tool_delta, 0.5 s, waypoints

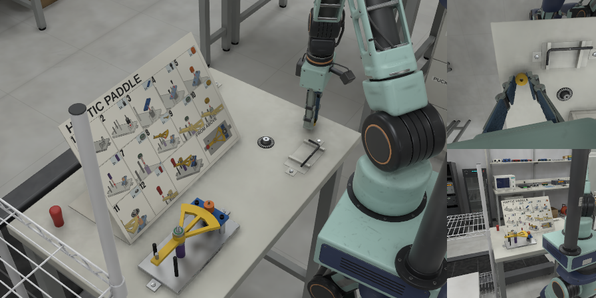R 227 973 1141, 0 100 0, -41 0 -91, 29. Base. Camera 1008, 0 69 72, 100 0 0

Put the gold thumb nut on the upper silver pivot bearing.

R479575460501500435471 B500500500
